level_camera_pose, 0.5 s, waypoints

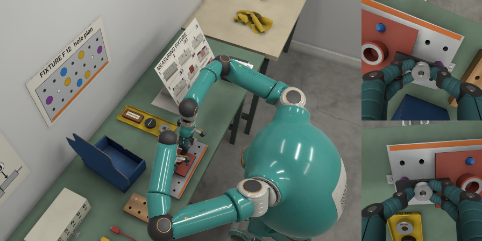R 21 1191 799, 0 100 0, -46 1 -89, 21, tips 0 -19 145, 12 18 146, -12 19 146. L -53 1193 654, -1 100 0, -18 0 -98, 21, tips 0 20 145, 12 -18 146, -12 -18 146. Base. Camera 1272, -1 79 61, 100 1 0
R505798450500600500454501411021t500500500i500500500m500500500 L487798413499600500482500402021t500500500i500500500m500500500 B500500500

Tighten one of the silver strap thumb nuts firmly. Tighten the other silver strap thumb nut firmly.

R505798449500600500400500498006t500512496i500492498m500491497 L487798414499600500405499469006t500490496i500507498m500507498
